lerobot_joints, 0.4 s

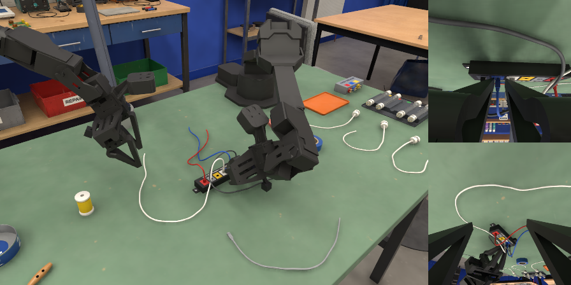R joints 60 13 102 2 38 -9, 306 -45 897, 22 40 -89, -92 39 -5, 66. L joints 32 57 50 35 114 -139, 379 140 832, -80 -12 -59, 12 -99 3, 13. Camera 816 -196 1268, -69 46 -56, 54 84 1
{"right_j1.pos": 59.5, "right_j2.pos": 13.2, "right_j3.pos": 102.0, "right_j4.pos": 1.6, "right_j5.pos": 37.5, "right_j6.pos": -9.4, "right_grip.pos": 100, "left_j1.pos": 32.4, "left_j2.pos": 56.9, "left_j3.pos": 50.4, "left_j4.pos": 35.1, "left_j5.pos": 114.0, "left_j6.pos": -139.4, "left_grip.pos": 19}

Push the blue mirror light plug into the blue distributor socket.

{"right_j1.pos": 59.5, "right_j2.pos": 13.2, "right_j3.pos": 102.0, "right_j4.pos": 1.6, "right_j5.pos": 37.5, "right_j6.pos": -9.4, "right_grip.pos": 100, "left_j1.pos": 35.6, "left_j2.pos": 46.9, "left_j3.pos": 62.3, "left_j4.pos": 25.2, "left_j5.pos": 101.2, "left_j6.pos": -139.4, "left_grip.pos": 20}
